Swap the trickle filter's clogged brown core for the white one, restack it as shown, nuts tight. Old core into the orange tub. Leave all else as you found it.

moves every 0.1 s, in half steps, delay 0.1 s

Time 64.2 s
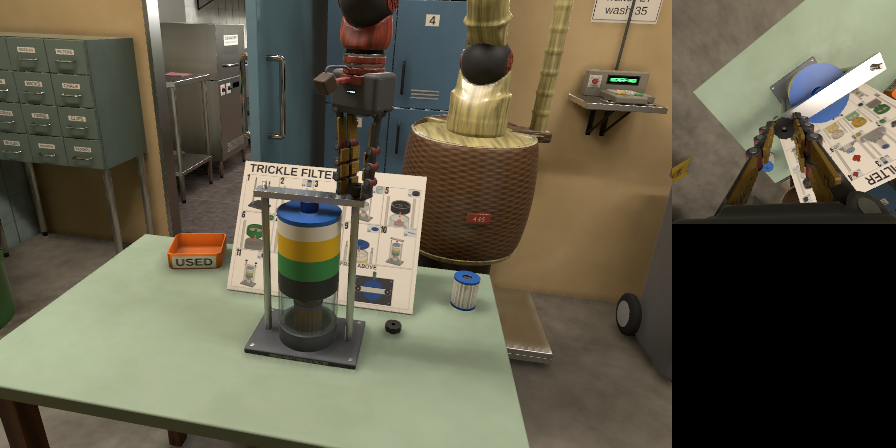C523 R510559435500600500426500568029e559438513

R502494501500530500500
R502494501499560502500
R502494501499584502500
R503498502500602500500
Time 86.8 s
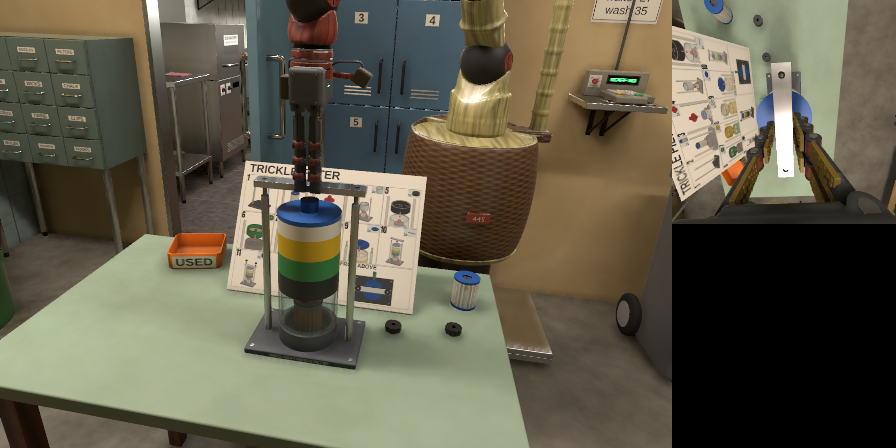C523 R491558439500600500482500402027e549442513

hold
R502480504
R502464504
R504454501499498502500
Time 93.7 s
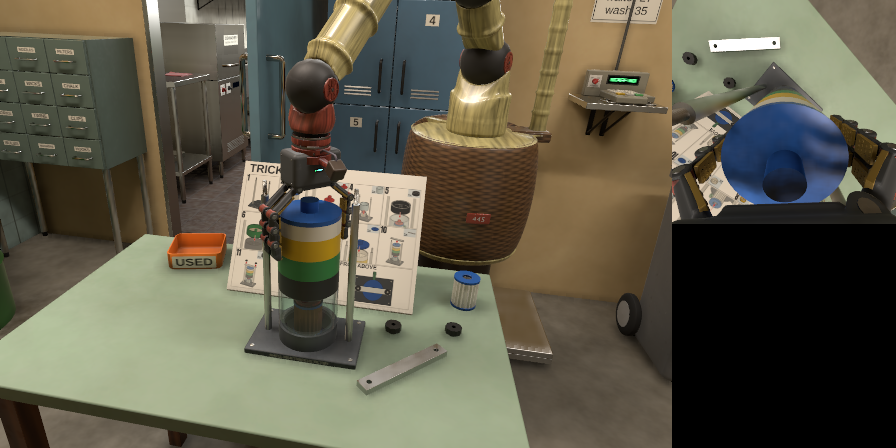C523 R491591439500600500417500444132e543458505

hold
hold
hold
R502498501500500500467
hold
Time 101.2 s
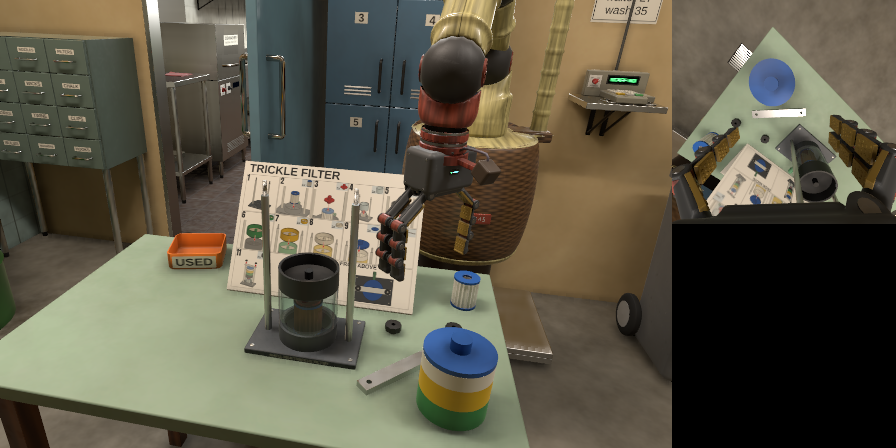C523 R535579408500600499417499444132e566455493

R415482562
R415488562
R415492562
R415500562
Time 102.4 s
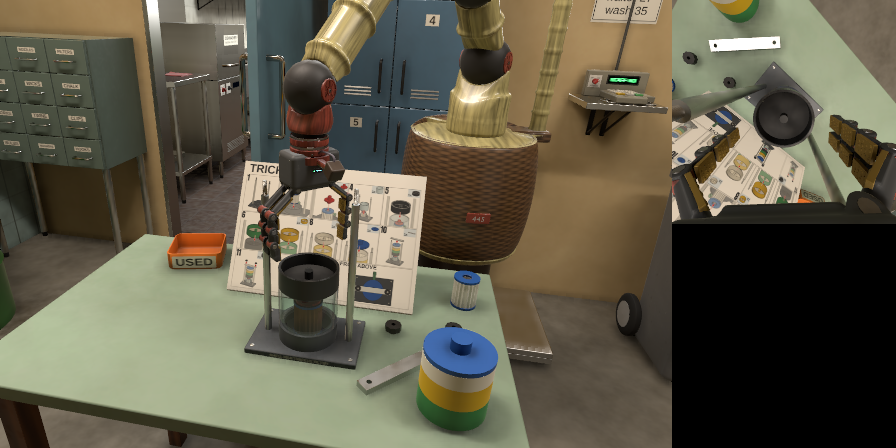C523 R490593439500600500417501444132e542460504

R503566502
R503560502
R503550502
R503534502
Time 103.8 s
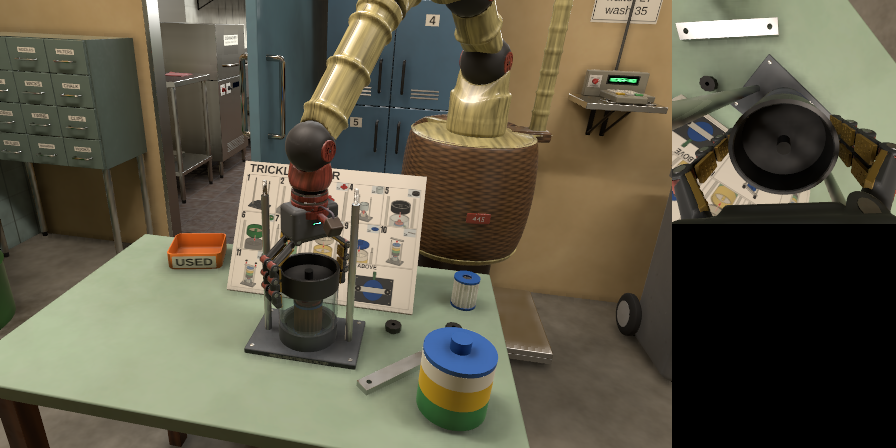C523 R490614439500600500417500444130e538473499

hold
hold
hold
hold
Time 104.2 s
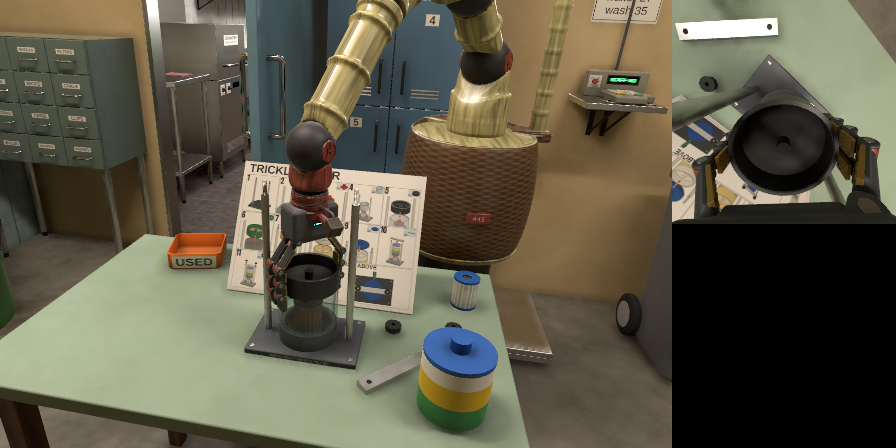C523 R490614439500600500417500444110e538473499

hold
hold
R503492502
R502484501
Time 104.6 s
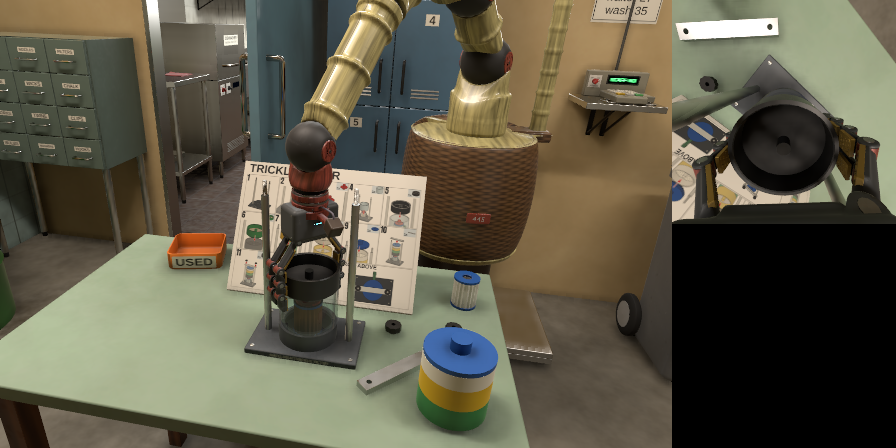C523 R490614439500600500417500444110e538473499

R502472501
R502464501
R502468504
R502480504
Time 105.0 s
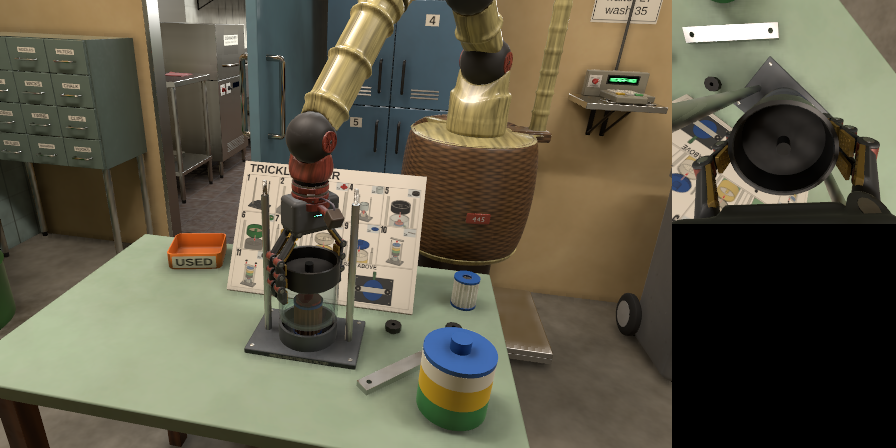C523 R490610439500600500417500444110e539470500

hold
hold
hold
hold
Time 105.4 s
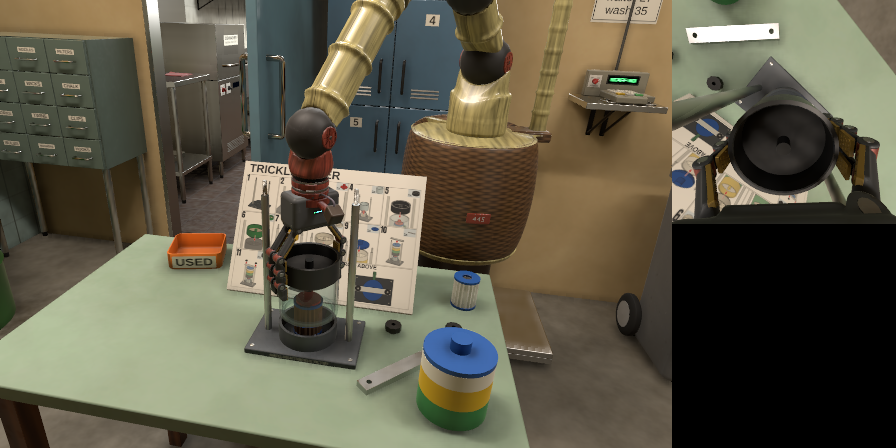C523 R490609439500600501417500444110e539469500

R502476501
R502456501
R501426498
R502406497
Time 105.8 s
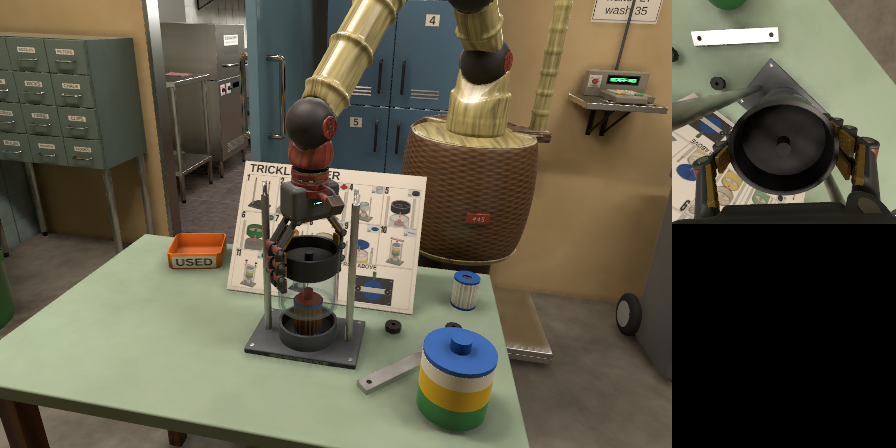C523 R490603439500600500417500444110e540466501

R500390490
R499388487
R498388479
R495390472
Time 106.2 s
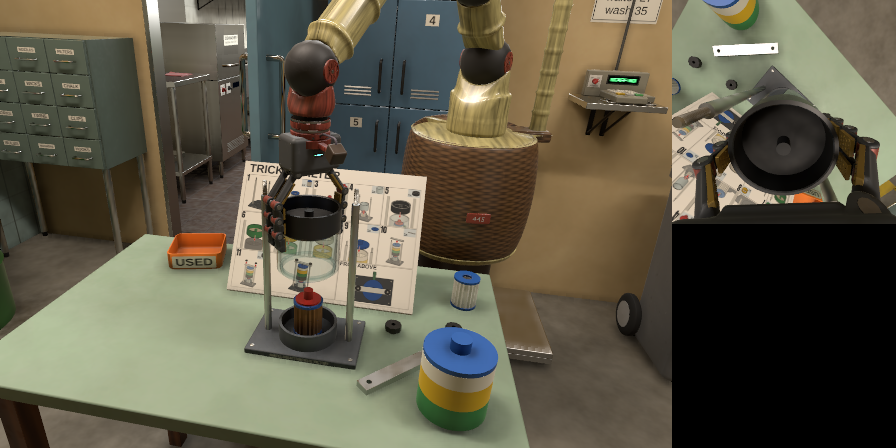C523 R490581436500600500417500444110e544455506

R494392464
R491398457
R486406446
R479412443
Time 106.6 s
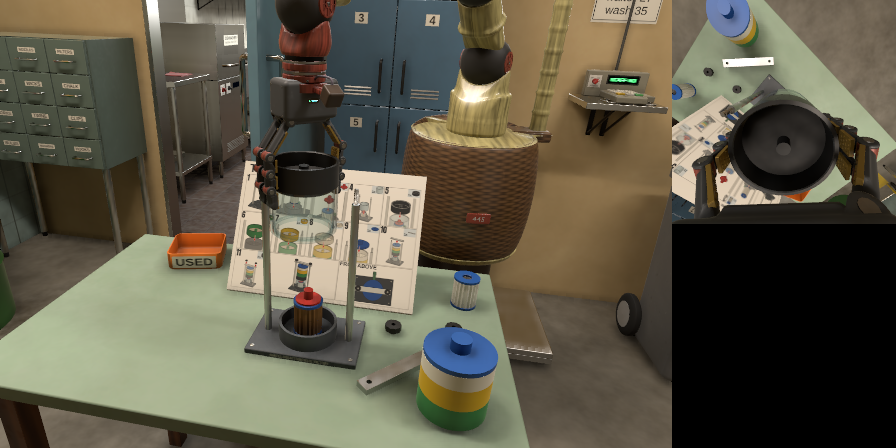C523 R488559428500600501417500444110e546450506

R461428458
R445440481
R431450518
R423454546
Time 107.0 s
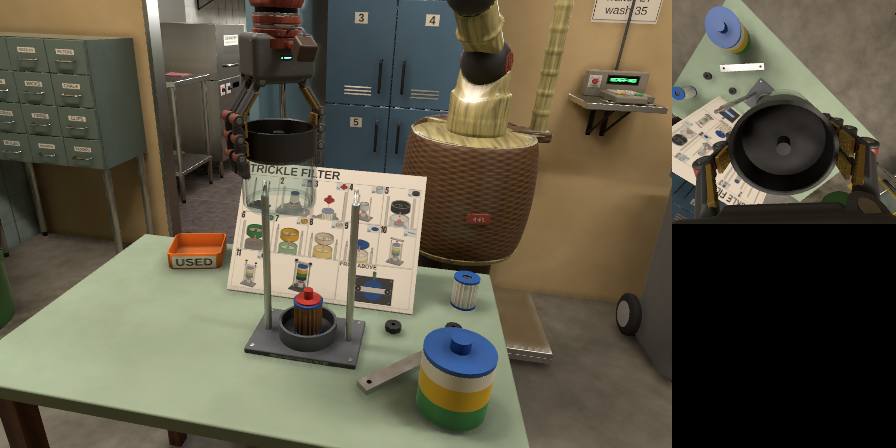C523 R478545420500600501418501443110e542456502

R421464567
R423472571
R423488571
R423500568
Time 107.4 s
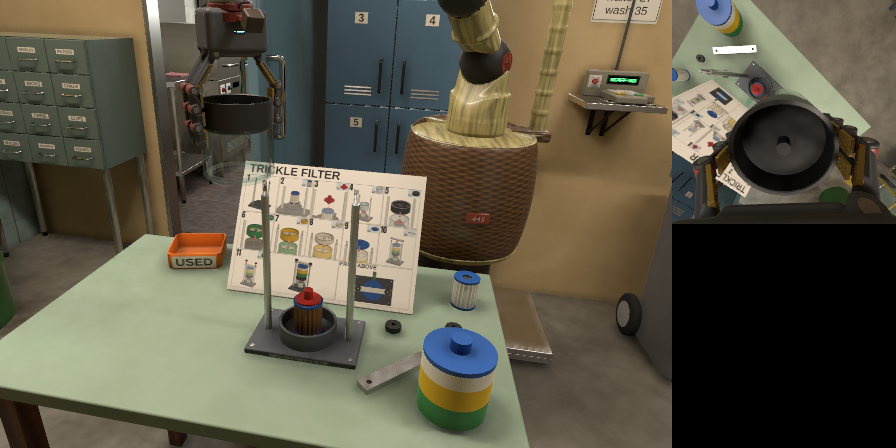C523 R460539434500600500417500444110e534456508

R428518564
R438534557
R463556538
R486574520
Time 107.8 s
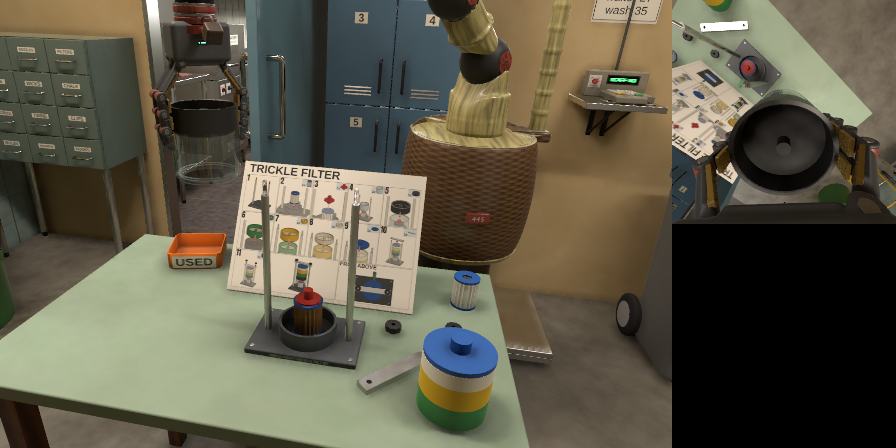C523 R445546446500600500417500444110e526460513

R501590508
R505596503
R505602503
R502602504
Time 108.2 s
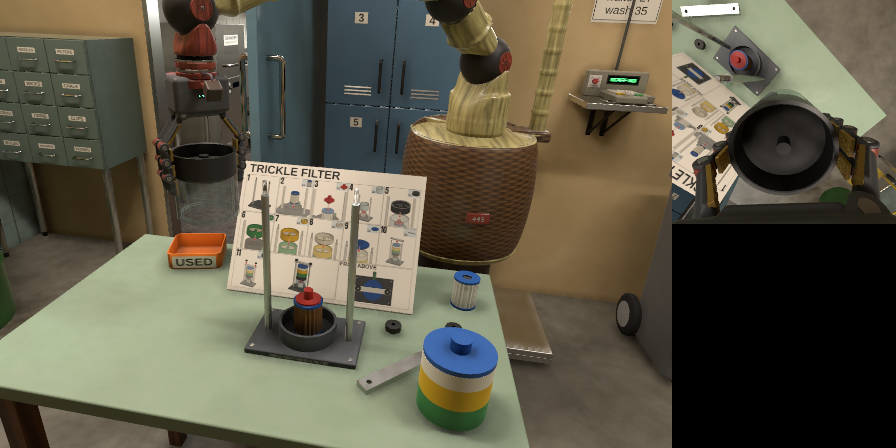C523 R444567447500600501417500444110e522466512

R502602504
R503600502
R506600502
R506602502
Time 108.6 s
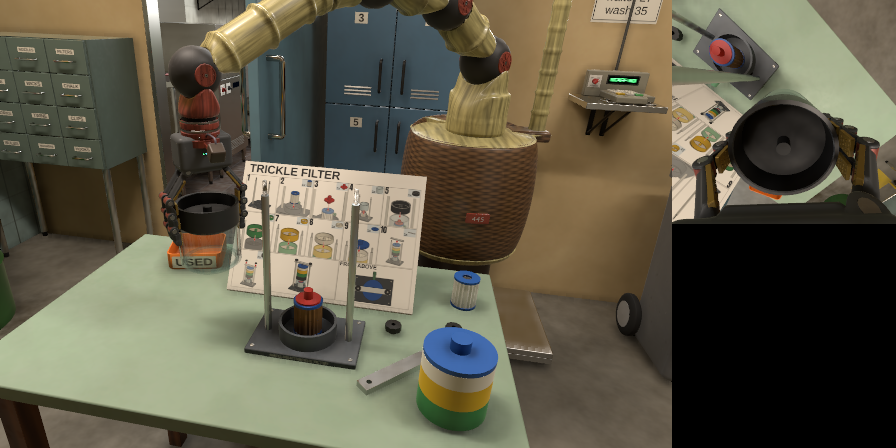C523 R444590448500600501417501444110e519478510

R503600502
R503598502
R503584502
R503566502
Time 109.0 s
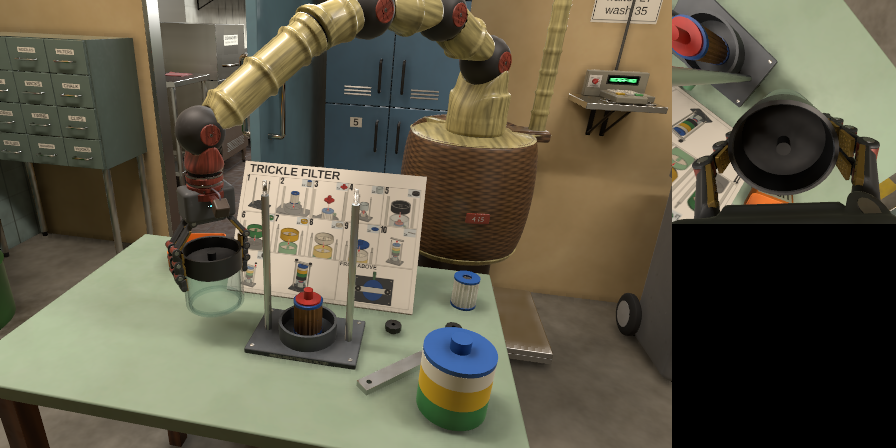C523 R444613448500600501417501444110e515492507

R503540502
R503520502
R503508502
R503506502
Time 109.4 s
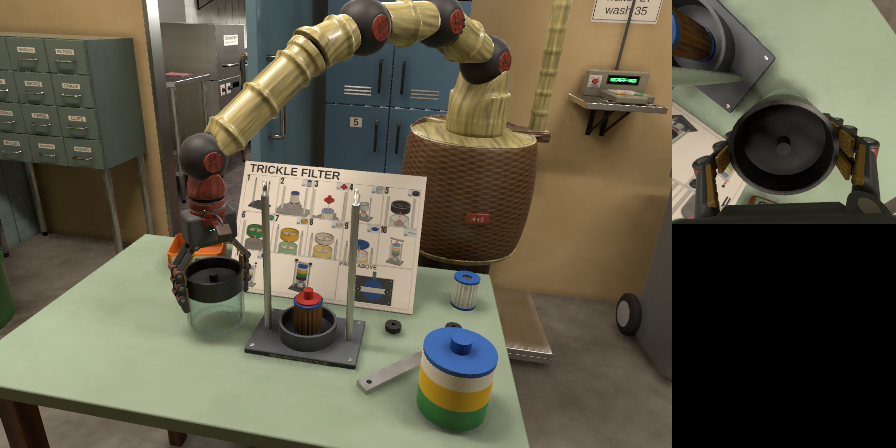C523 R444623448500600500417500444110e514500506

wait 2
R503498502500500500522
R503496502
R503494502
hold
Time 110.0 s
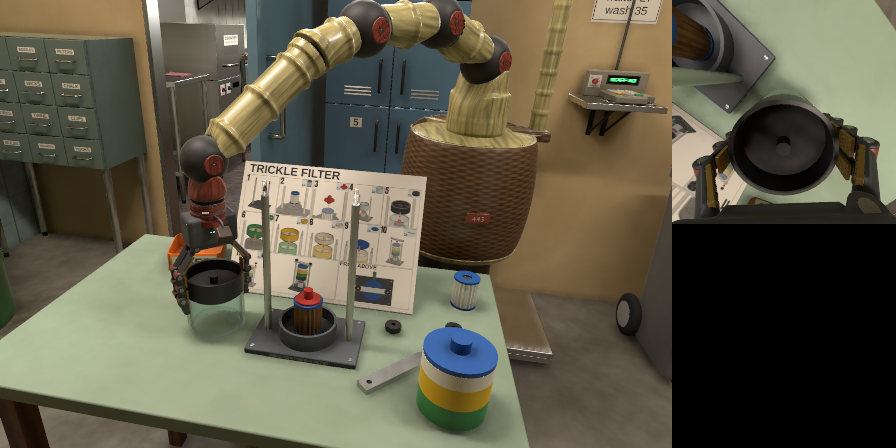C523 R444623447500600500417500444110e514501506

hold
hold
R502490504
R502480504
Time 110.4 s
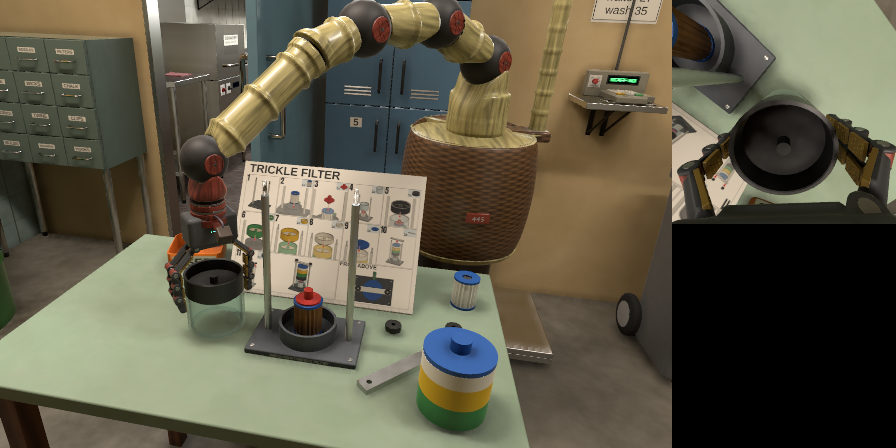C523 R444623447500600500417500444128e514501506

R502458504
R503436502
R502412501
R504398501
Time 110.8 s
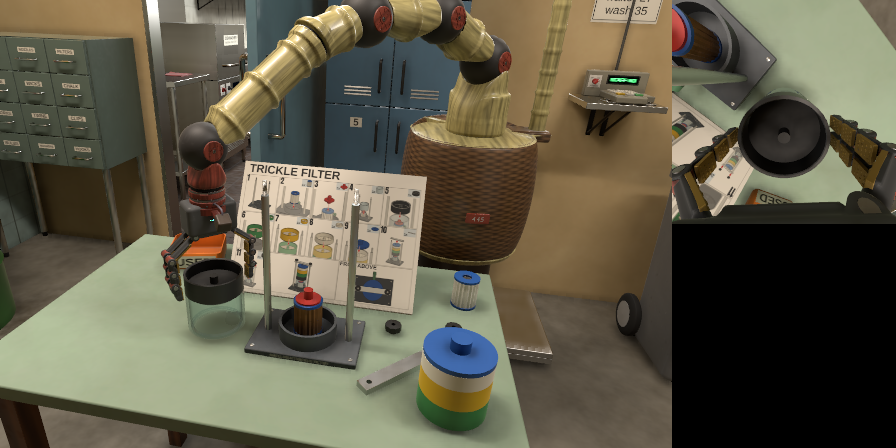C523 R444616448500600500417500444132e515494507

R514394498
R528398498
R546406493
R564416489
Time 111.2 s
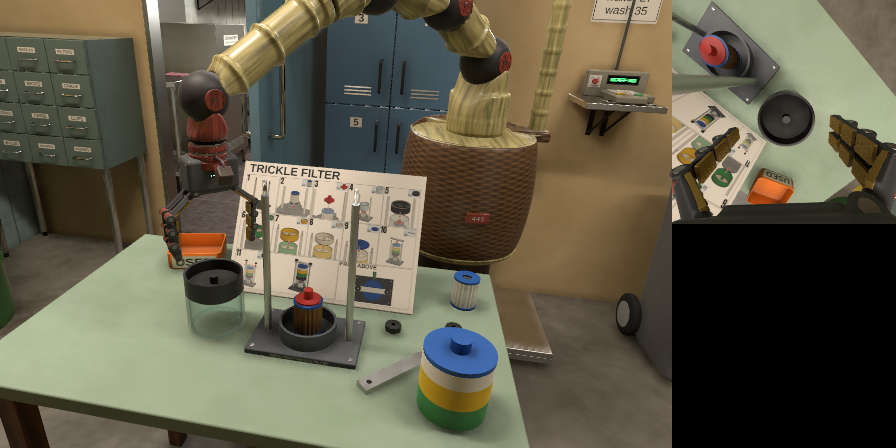C523 R447594447499600500417499444132e520479509

R581436486
R594454485
R600472483
R602484484
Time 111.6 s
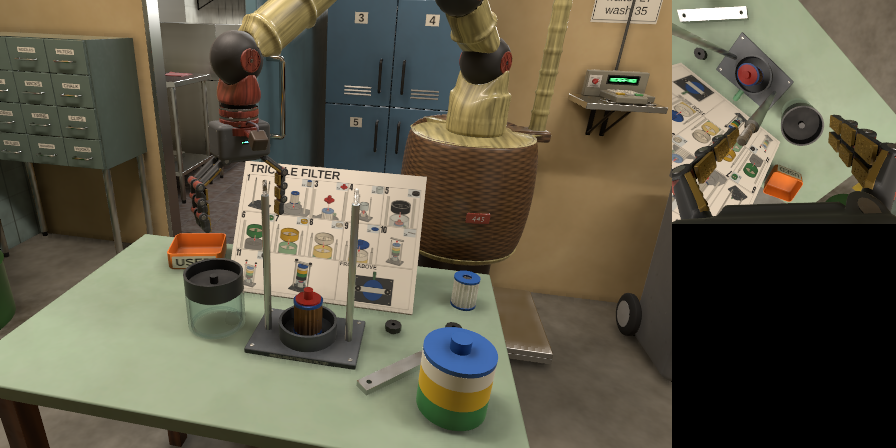C523 R463580444499600500417499444132e531463510

R601500486
R595510486
R572520488
R549528493
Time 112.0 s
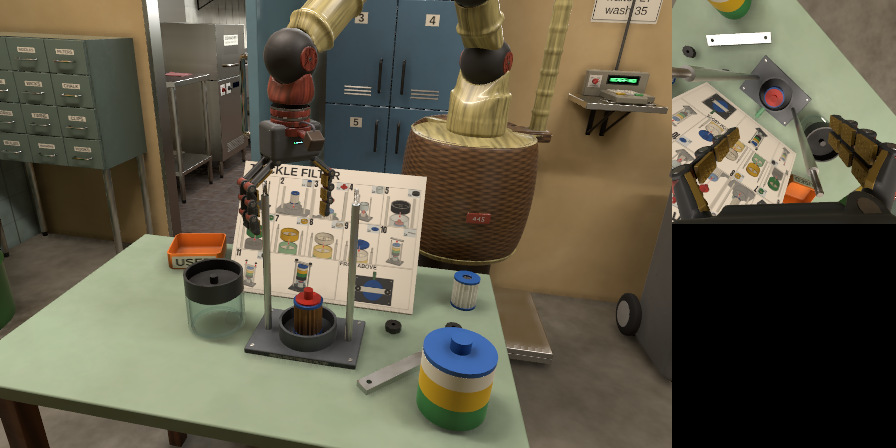C523 R484580440499600500417499444132e542455508

R523524499
R509516501498500499500
R503504502
hold
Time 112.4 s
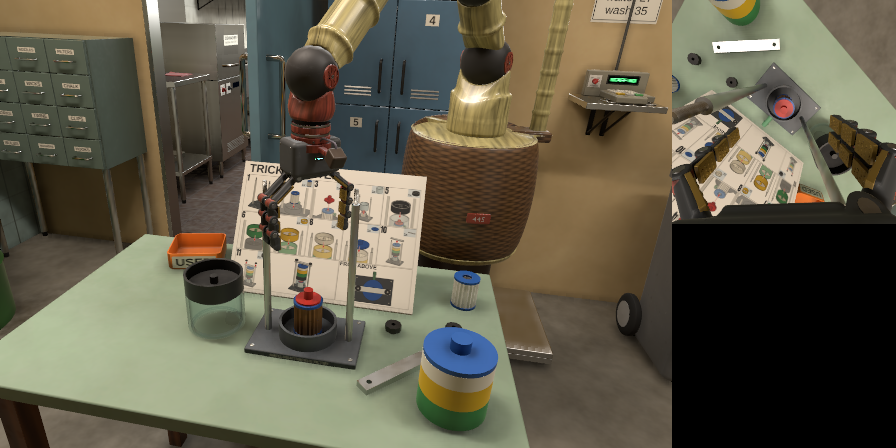C523 R490586439500600500417500444132e544456506

hold
hold
R502508501500500500460
R502522501500500500460
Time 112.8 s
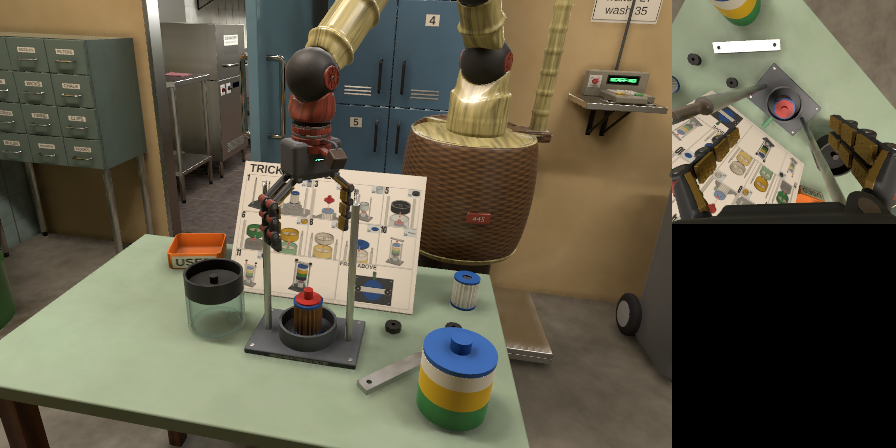C523 R491586439500600500417500444132e544456506

R502546501500500500460
R502562501
R503574502
R503570502499500502460
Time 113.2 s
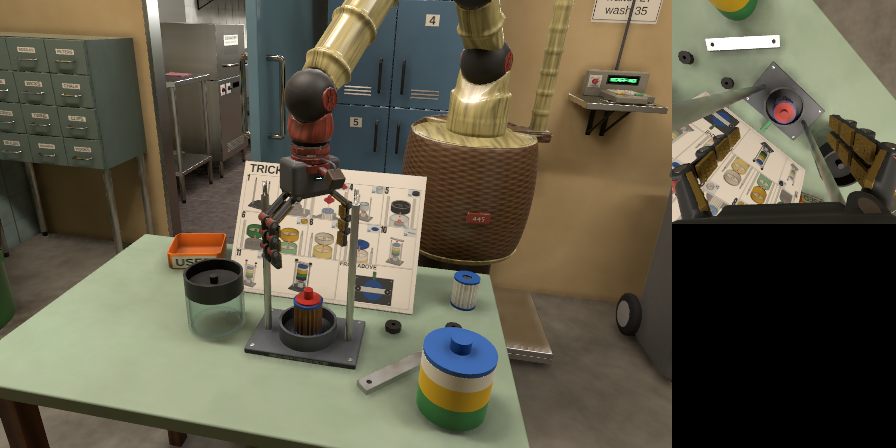C523 R490596439500600501417501444128e541462503

R503556502499500502460
R503538502497500500460
R502522504497500500460
R502510504499500502460
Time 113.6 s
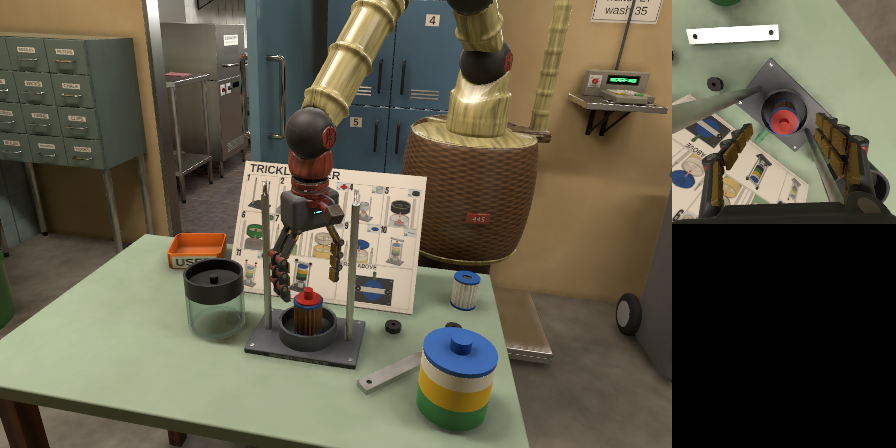C523 R491609438500600500417500444095e539470500

R502500501500500500460
R502498501500500500462
hold
hold
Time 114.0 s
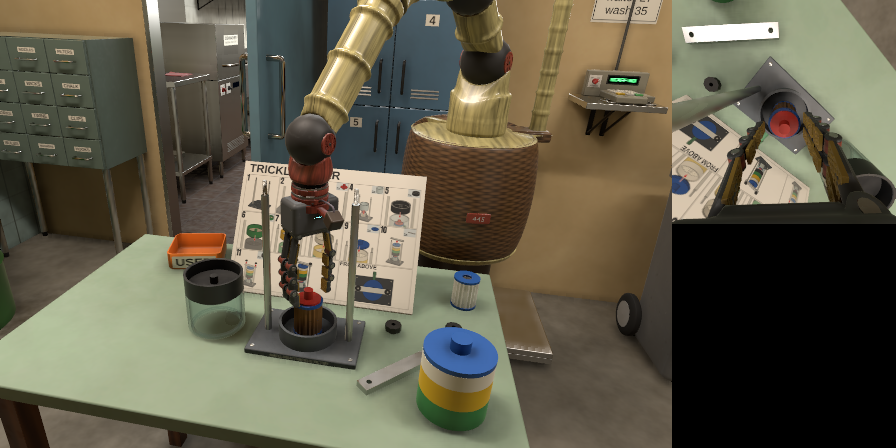C523 R490611438500600500417500444058e538471500

hold
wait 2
R503496502500500500470
hold
R502496501
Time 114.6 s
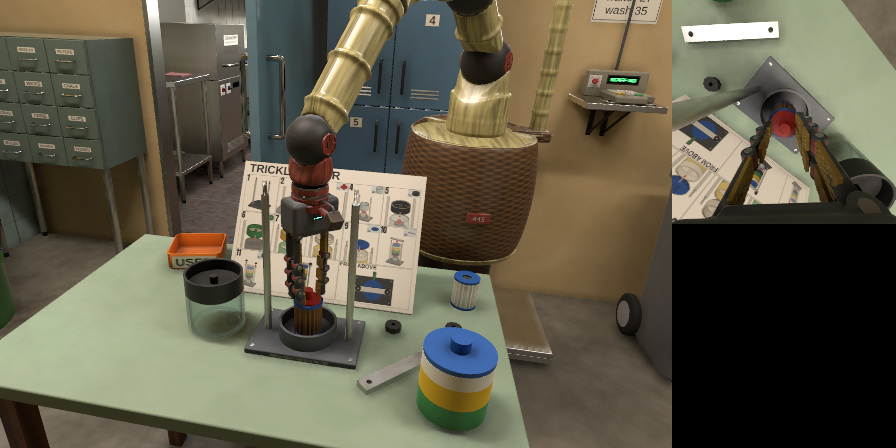C523 R491611439500600500417500444038e538471500

hold
hold
hold
hold
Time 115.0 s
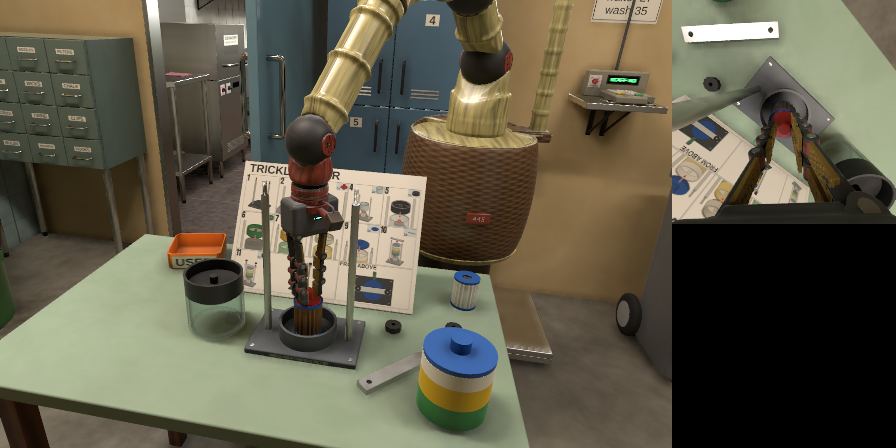C523 R490611438500600500417500444020e538471500

hold
hold
hold
hold
